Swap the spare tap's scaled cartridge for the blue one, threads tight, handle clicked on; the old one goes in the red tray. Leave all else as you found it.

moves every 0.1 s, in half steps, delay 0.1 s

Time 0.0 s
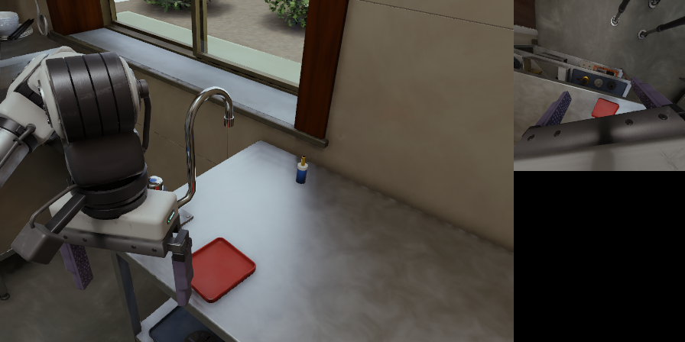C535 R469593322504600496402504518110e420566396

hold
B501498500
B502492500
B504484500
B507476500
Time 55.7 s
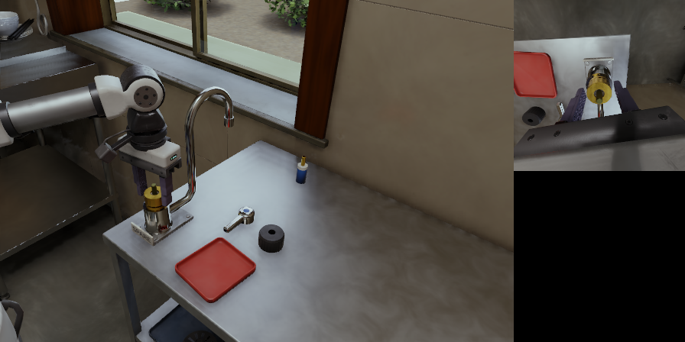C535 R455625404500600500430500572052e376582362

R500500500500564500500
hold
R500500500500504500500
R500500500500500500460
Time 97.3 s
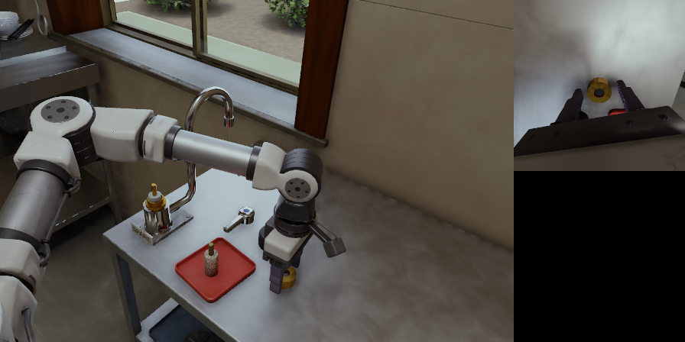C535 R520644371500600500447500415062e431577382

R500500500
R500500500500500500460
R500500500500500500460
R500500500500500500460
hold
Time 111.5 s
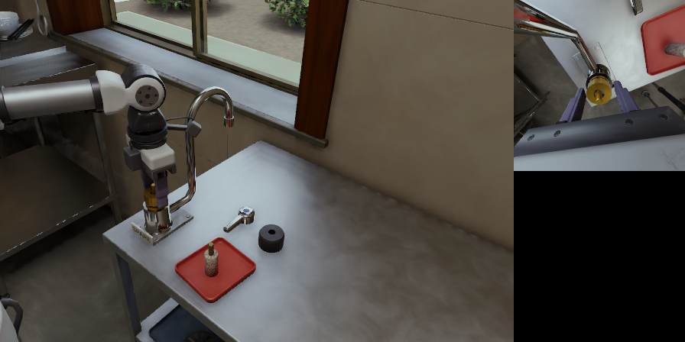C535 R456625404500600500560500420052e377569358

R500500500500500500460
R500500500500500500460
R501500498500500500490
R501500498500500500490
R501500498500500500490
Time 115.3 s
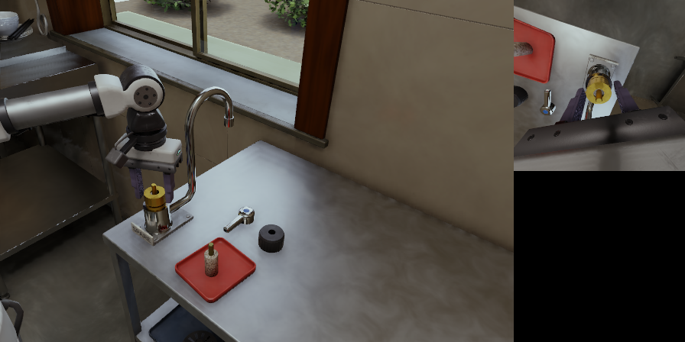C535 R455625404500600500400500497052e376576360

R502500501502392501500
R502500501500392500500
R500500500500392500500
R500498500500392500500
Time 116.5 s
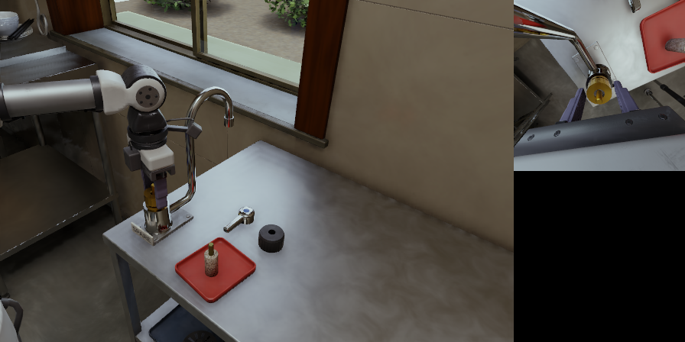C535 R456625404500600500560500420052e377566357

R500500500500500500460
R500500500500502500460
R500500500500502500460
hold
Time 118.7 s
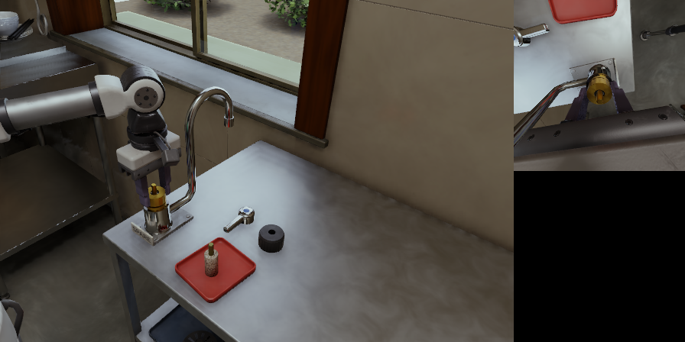C535 R456625404500600501423501436041e376579361

R499500502498608501500
R499500502498608501500e502496501
R499500502498608501500e501488498
R499500502500608500500
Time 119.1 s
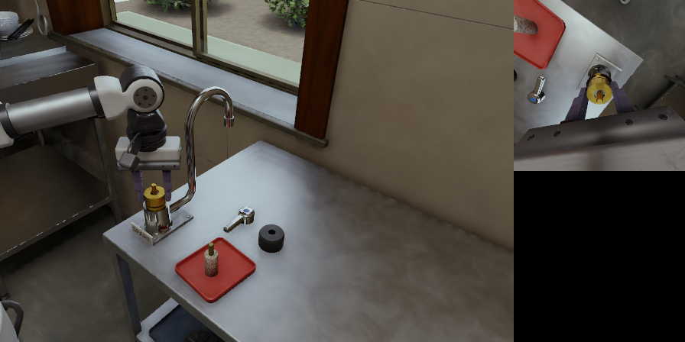C535 R455625404500600500402500520041e376581361

R499500502500608500500
R499500502500608500500
R499500502500600500511
R499500502500564500500
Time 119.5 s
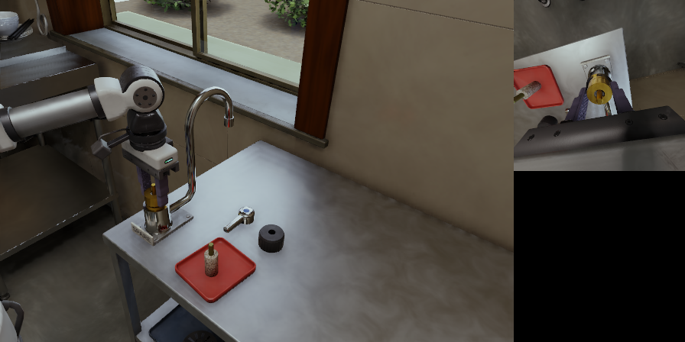C535 R455625404500600500437500577041e376585363

hold
hold
R502500501500492500500
R502500501500456500500
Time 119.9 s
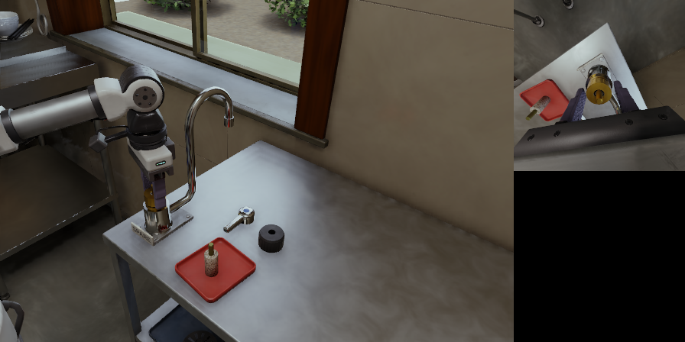C535 R455625404500600500443500583052e376586363

R500500500500416500500
R501500498500396500500
R501500498500392500500
R500500500500392500500
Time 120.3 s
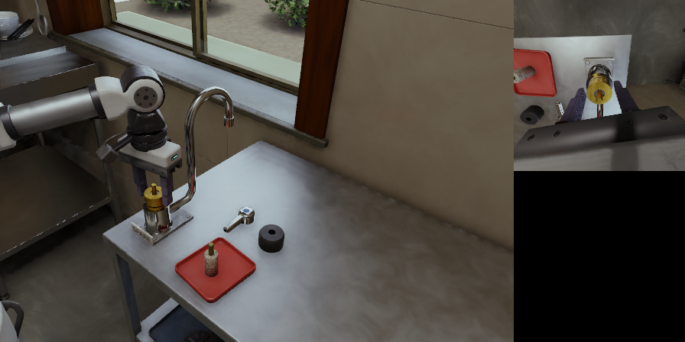C535 R455625404500600500404500527052e376582362

R500500500500392500500e500468492
R500500500500392500500
R500500500500392500500
R500500500500392500500
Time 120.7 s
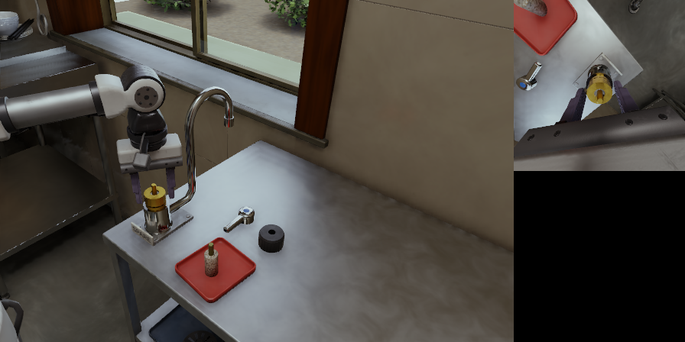C535 R455625404500600500414500450052e376575360

R500500500502392501500
R500500500500392500500
R500500500500392500500
R502500501500392500500e504482495
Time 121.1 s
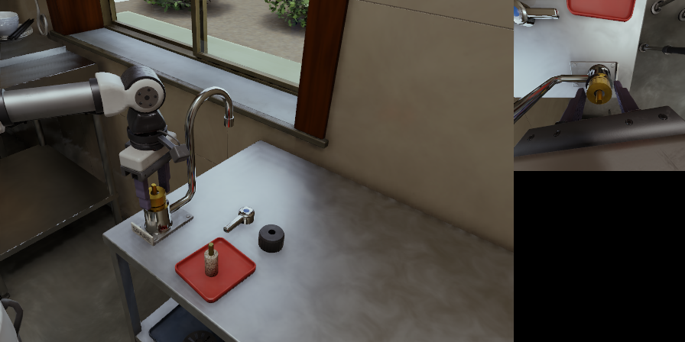C535 R456625404500600500476500403052e377569358

R500500500500392500500e502498501
R500498500502392501500
R500498500502400501500e499506502
R502500501500436500500
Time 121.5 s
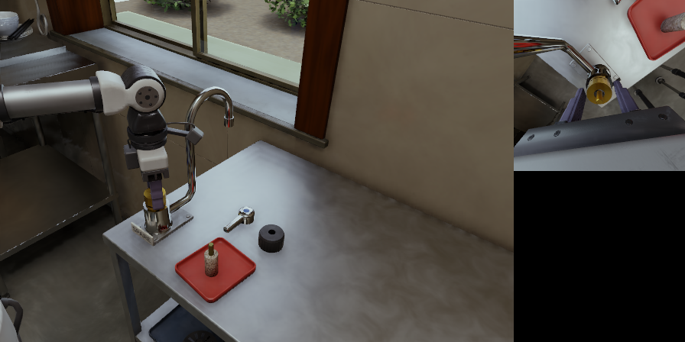C535 R456625404500600500557500418052e377568358

hold
hold
R499500498500500500460
R498500499500500500460
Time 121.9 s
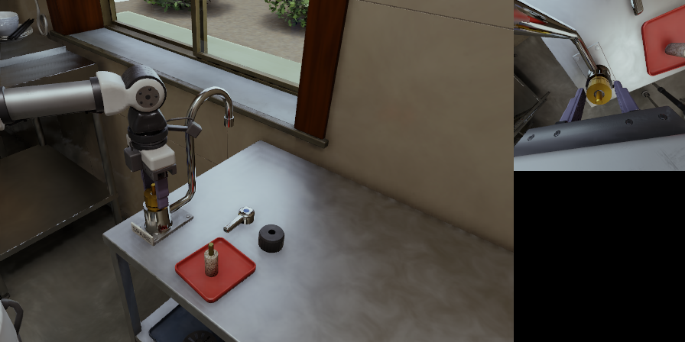C535 R456625404500600500560500420052e377569358

R500500500500500500460
hold
R500500500500500500460
R501500498500500500490
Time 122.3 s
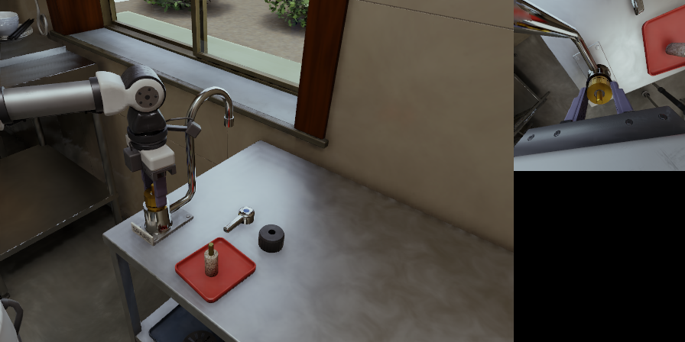C535 R456625404500600500561500420041e377569358

R501500498500500500490
R501500498500500500490
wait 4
R501500498500546500500
R501500498500590500500
R501500498500608500500
R501500498498610499500
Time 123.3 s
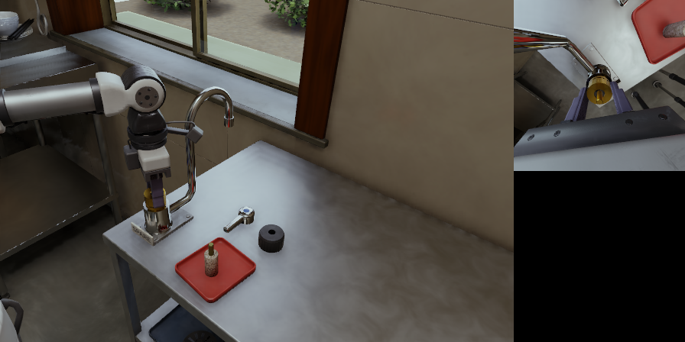C535 R456625404500600500523500403041e376573359

R500500500498608499500
R500500500498608499500
R500500500498608499500
R500500500498608499500
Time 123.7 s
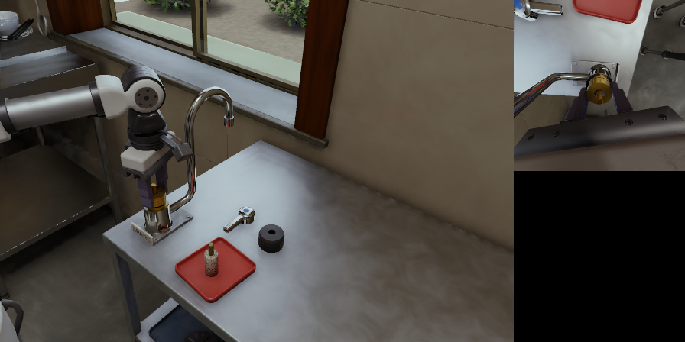C535 R456625404500600501446501416041e376580361

R500500500498608499500e503512505
R500500500498608501500e502494501
R499500502498608501500
R499500502498608501500
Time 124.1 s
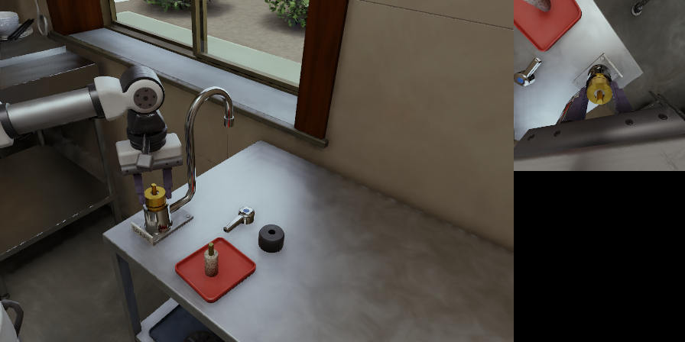C535 R455625404500600500400500491041e376582362

R499500502498608499500e501490498
R499500502500608500500
R499500502500608500500
R499500502500600500511e501516504
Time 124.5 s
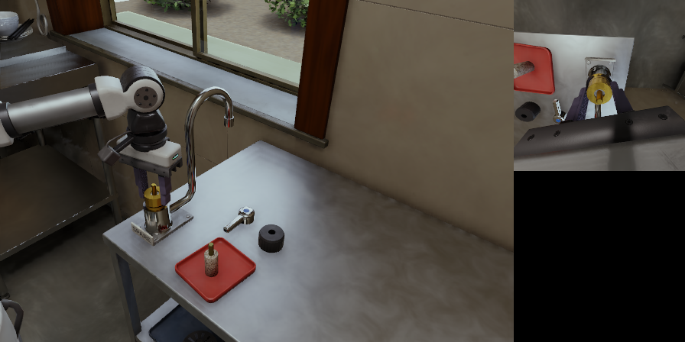C535 R455625404500600500418500557041e376583362

R499500502500564500500
hold
hold
R500500500500492500500
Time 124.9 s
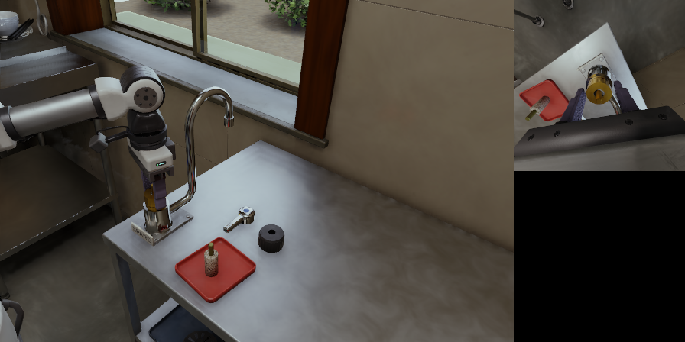C535 R455625404500600500445500584052e376584362

R501500498500456500500
R501500498500416500500
R500500500500396500500
R500500500500392500500
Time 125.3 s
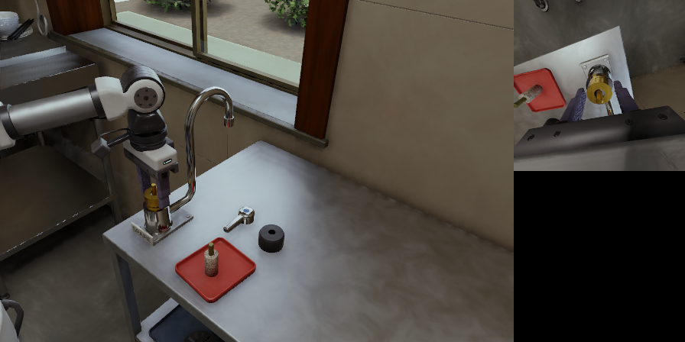C535 R455626404500600500411500546052e376581361

R500500500500392500500
R500500500502392501500
R500500500502392501500e503466490
R500500500500392500500
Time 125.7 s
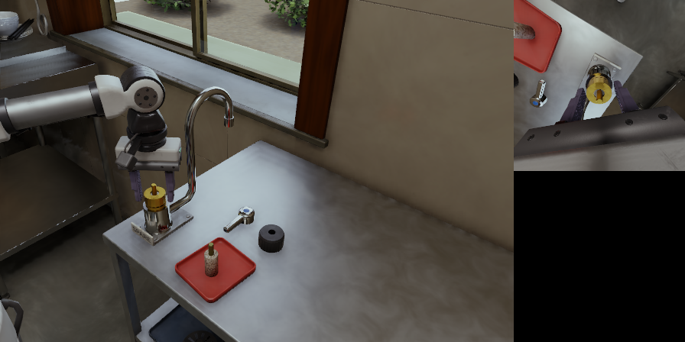C535 R455626404500600500405500468052e376574360

R502498501500392500500
R502500501500392500500
R500500500500392500500
R500500500500392500500e501494498
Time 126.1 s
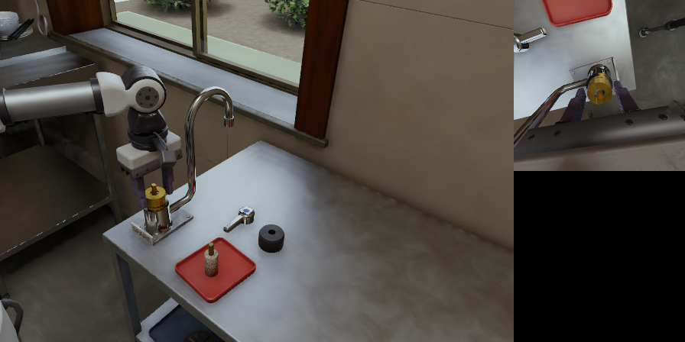C535 R456626404500600500457500410052e377568358

R500500500502392501500
R502500501502392501500e500502500
R500498500502392501500e499506502
R500500500500400500500
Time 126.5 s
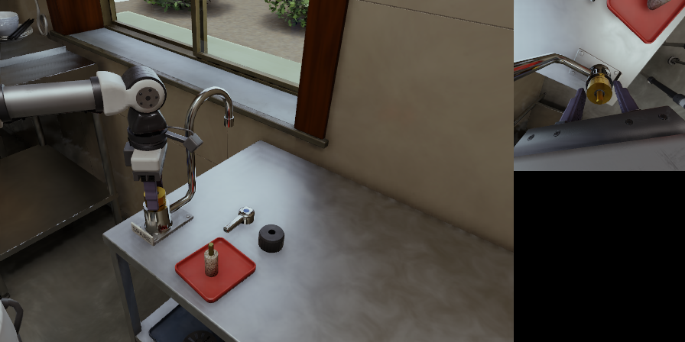C535 R456626404500600500536500407052e377568358

R500500500500436500500
hold
hold
R500500500500500500460
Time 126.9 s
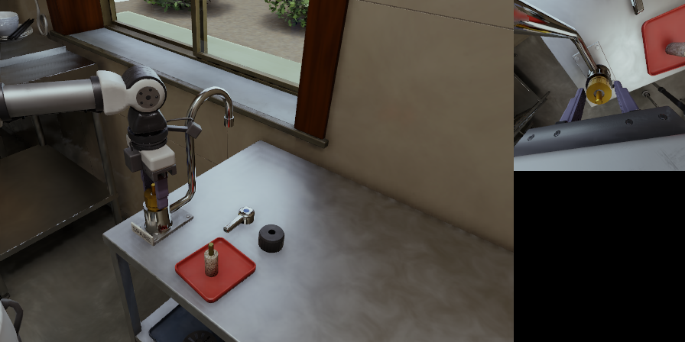C535 R456626404500600500560500420052e378566357

R500500500500500500460
R500500500500500500460
hold
R500500500500500500460
R501500498500502500490
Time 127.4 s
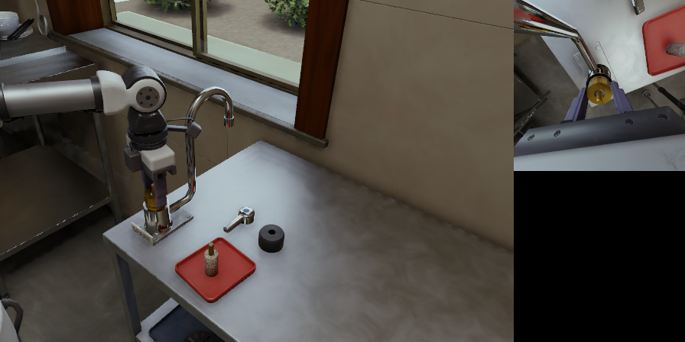C535 R456626404500600500561500420041e378566357

R501500498500502500490
R501500498500500500490
hold
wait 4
R501500498500544500500
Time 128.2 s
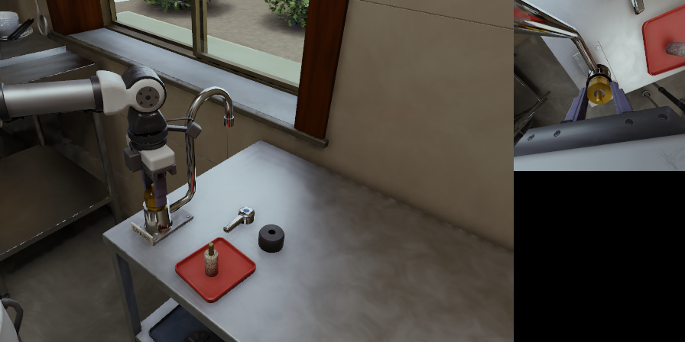C535 R456626404500600500560500420041e378566357

R501500498498590499500
R501500498498608499500
R501500498498608499500
R500500500498608499500
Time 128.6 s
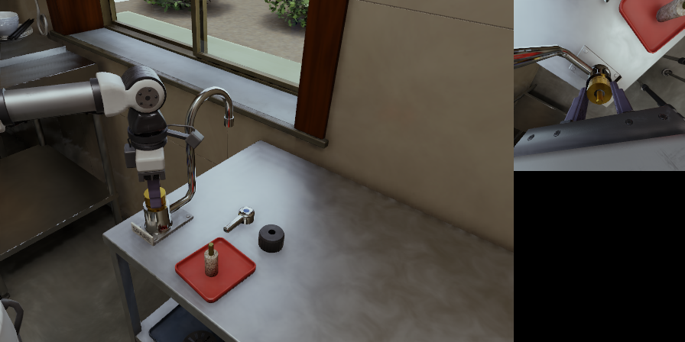C535 R456626404500600501503501400041e376573359

R500502500498608499500
R500502500498608499500
R500502500498608499500
R500502500498608501500
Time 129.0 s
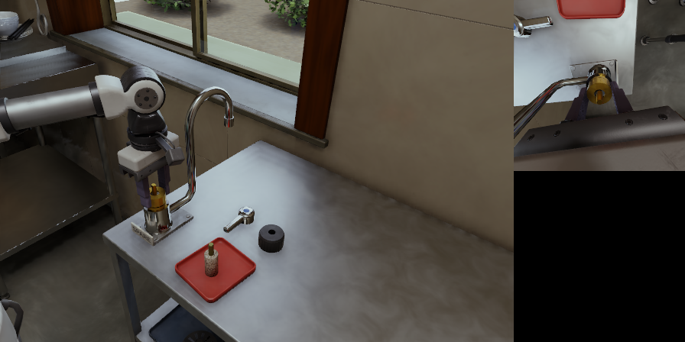C535 R456626404500600501430501428041e376579361

R500502500498608501500
R499502502498608501500e501504502
R499502502498608501500e501488498
R499502502498608501500
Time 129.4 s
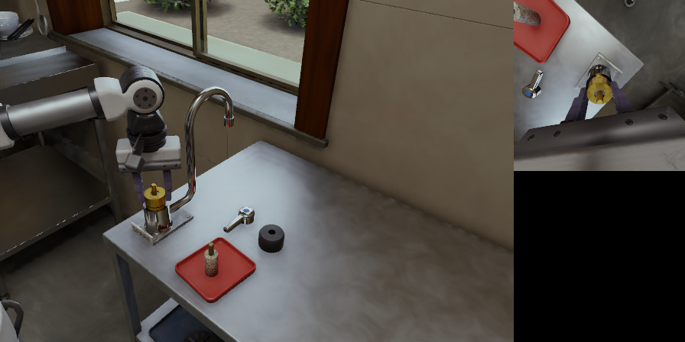C535 R455626404500600500400500500041e376581361

R499502502499608502500
R499502502500608500500
R499502502500602500500
R499502502500566500500
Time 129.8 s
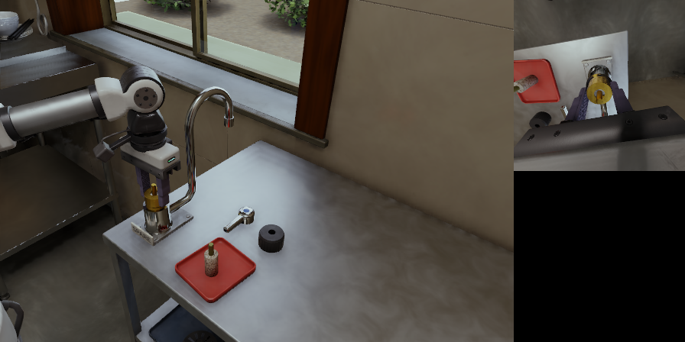C535 R455626404500600500436500576041e376585363

R500502500
R500502500500508500500
hold
hold
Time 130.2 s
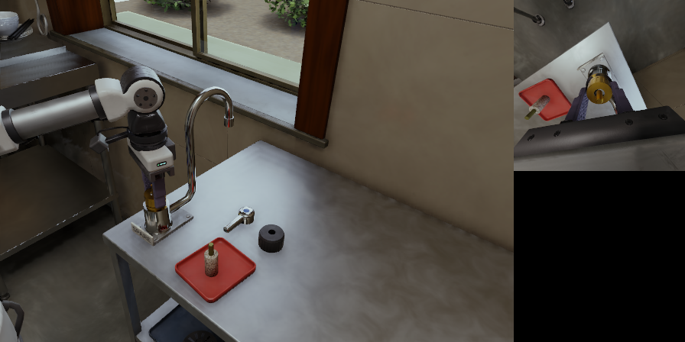C535 R455626404500600500444500583041e376586363

R500500500500502500511
hold
hold
hold
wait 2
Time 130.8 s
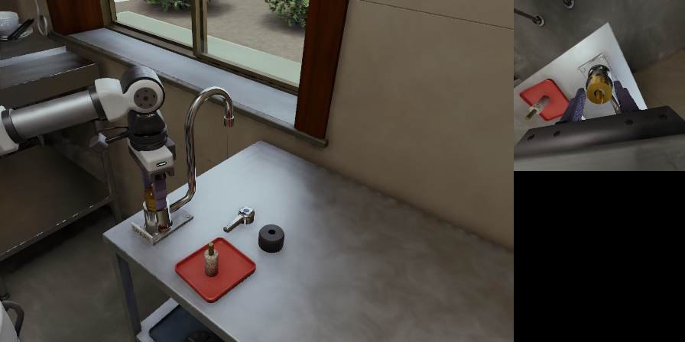C535 R455626404500600500445500583052e376586363

R500500500500494500500
R500500500500454500500
R500500500500412500500
R498500499500394500500
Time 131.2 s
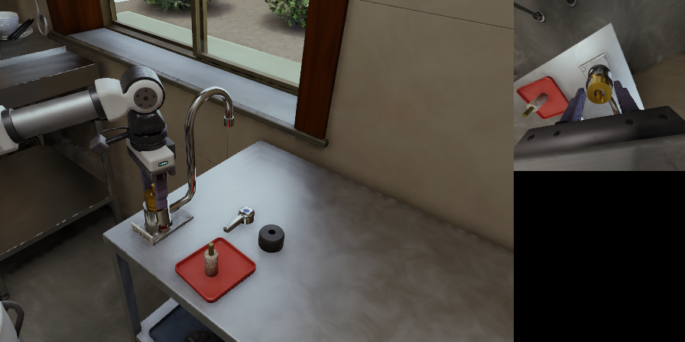C535 R455626404500600500427500569052e376584362

R498500499500390500500
R500500500502388501500
R500500500500396500500
R500500500500434500500
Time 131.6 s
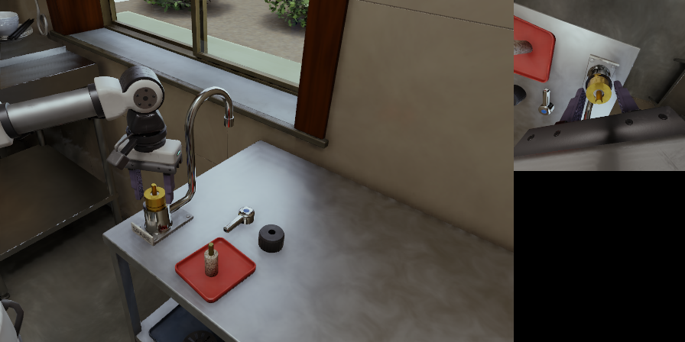C535 R455626404500600500400500495052e376579361

hold
hold
R500500500500500500460
R500500500500500500460
R500500500500500500460
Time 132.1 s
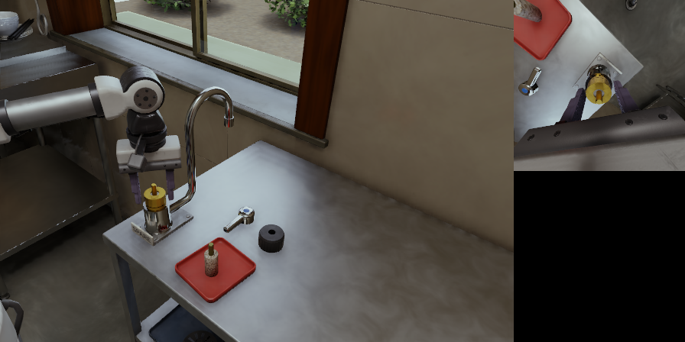C535 R455626404500600500403500475052e376578361

hold
R500500500500500500460
R498500499499500502490
R498500499499508502490
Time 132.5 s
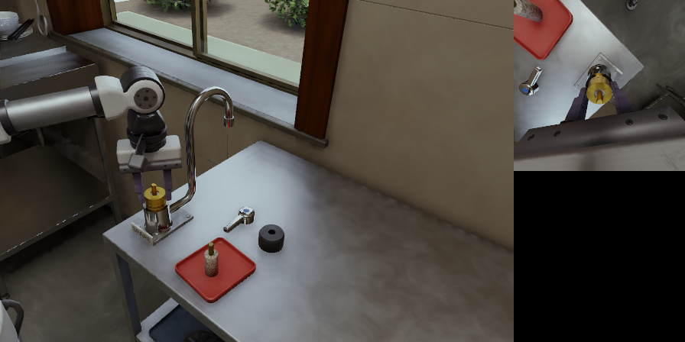C535 R455626404500600500403500475041e376578361

R498500499500546500490
R498500499498590499500
R498500499498614501500
R498500499500616500500
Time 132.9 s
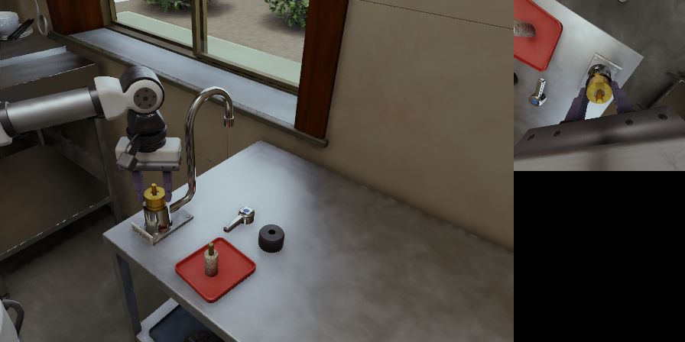C535 R455626404500600500401500516042e376582362

R498500499500614500500
R498500499500610500500
R500500500500570500500
R500500500500528500500
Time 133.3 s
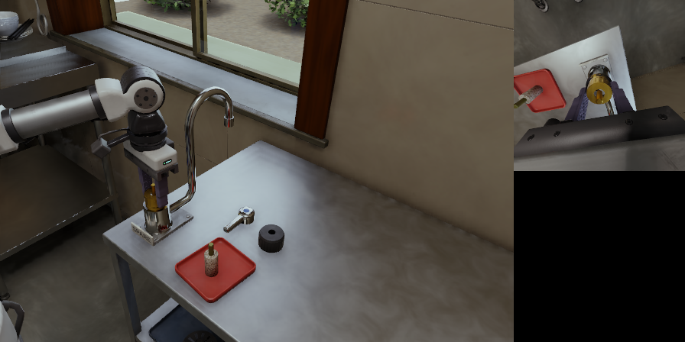C535 R455626404500600500440500580042e376586363

R500500500500510500500
hold
hold
R500500500500504500520
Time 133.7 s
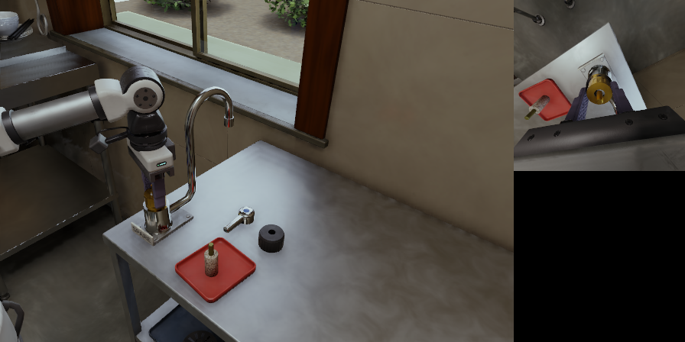C535 R455626404500600500444500583041e376586363

hold
hold
hold
hold
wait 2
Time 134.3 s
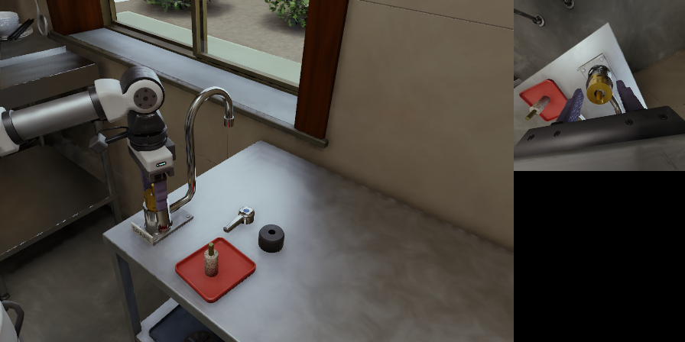C535 R455626404500600500445500583061e376587363

hold
R500474500
R502448501
R506440500500498500500e511456499
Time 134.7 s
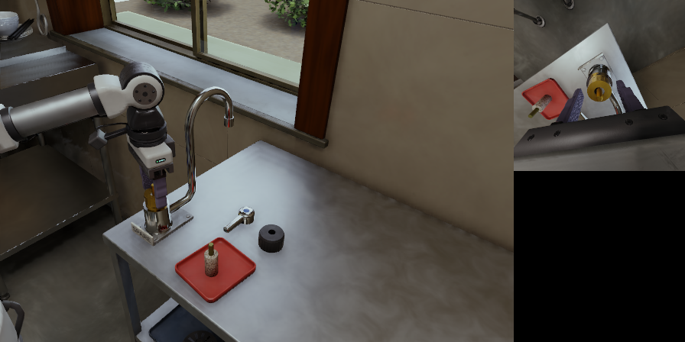C535 R455620404500600500445500584061e377584363

R515450498500492500512e513448498
R546472493500474500500e532452512
R577496488500454500500
R596514487500434500500
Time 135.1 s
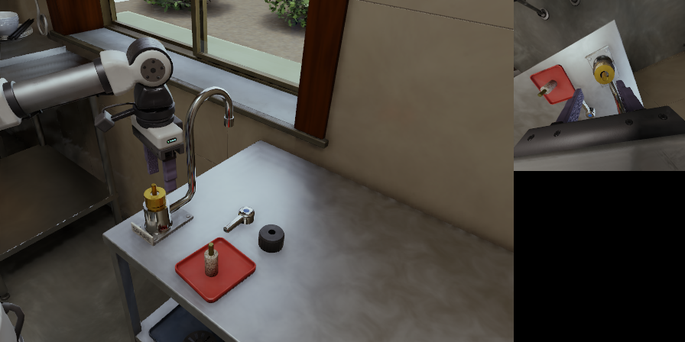C535 R465614402500600500431500572068e384574366

R600520486500420500500
R603522485502416501500
R603526485502416501500
R601530485500414500500
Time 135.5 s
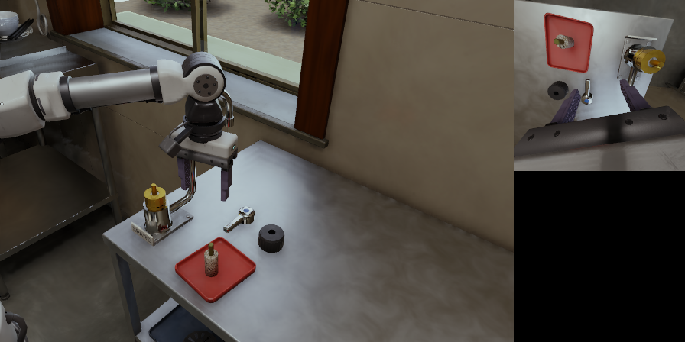C535 R487619399499600500402499520073e400569373

R598532486501414498500
R598536486502416499500
R594540487502422501500e582520527
R576542490500438500500e566532524
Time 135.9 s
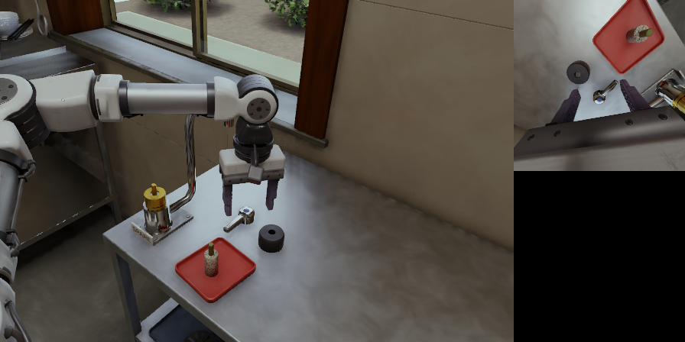C535 R508626395499600500408499460073e419569378

R552542493501458498500e543526515
R526524495502478499500
hold
R500500500
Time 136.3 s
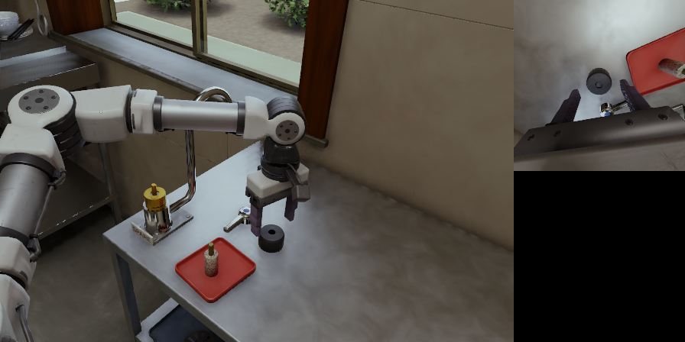C535 R515632394500600500418500442073e425572380

hold
R499504502
R499516502
R500530500
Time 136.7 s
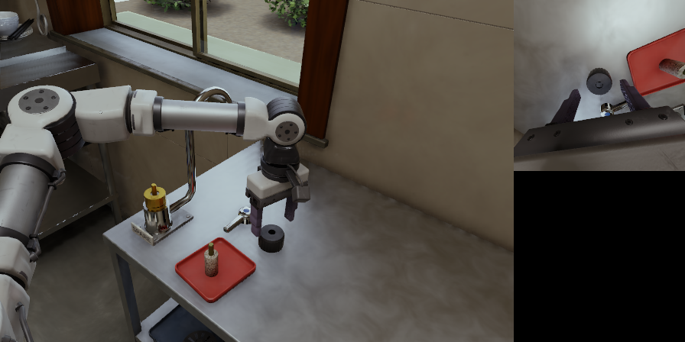C535 R515633394500600500418500442073e425573381

R501536498
R501536498
R500534500
R500530500
